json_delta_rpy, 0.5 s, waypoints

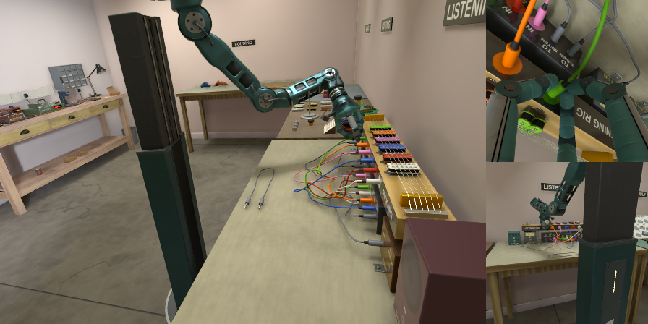R 615 34 154, 37 -12 -92, 1 99 -12, 10, tips 0 -22 152, 8 5 149, -7 4 151. Base. Camera 345 -1006 505, -14 91 -38, 99 11 -10

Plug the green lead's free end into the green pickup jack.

{"arm": {"position": {"x": -28.0, "y": 7.1, "z": 48.0}, "rotation": {"roll": 0.1, "pitch": -0.8, "yaw": 0.4}, "grip": 0.14, "thumb": {"thumb_x": 0.0, "thumb_y": -1.5, "thumb_z": 0.3}, "index": {"index_x": 7.3, "index_y": 3.8, "index_z": 2.1}, "middle": {"middle_x": -10.2, "middle_y": 5.7, "middle_z": 1.2}}, "base": {"forward": 0.2, "left": 0.0, "turn_left": 0.0}}
